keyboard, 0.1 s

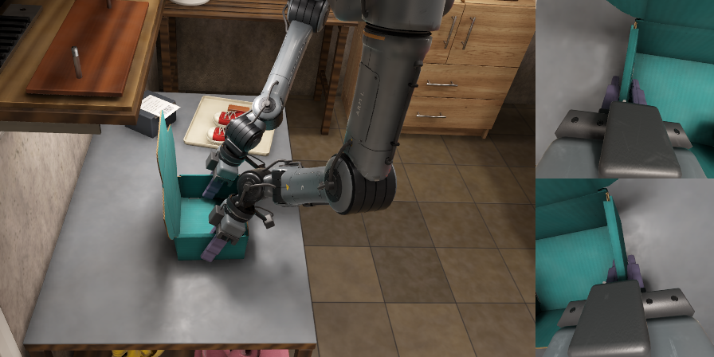R -82 938 1012, -41 91 -4, -10 0 99, 13. L -66 932 799, -49 85 -21, -10 18 98, 22. Base. Camera 964, 5 66 75, 100 -8 0

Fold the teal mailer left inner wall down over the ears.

R> a2 r3 w1 i2 j2 z10 L> a1 k1 j1 x7
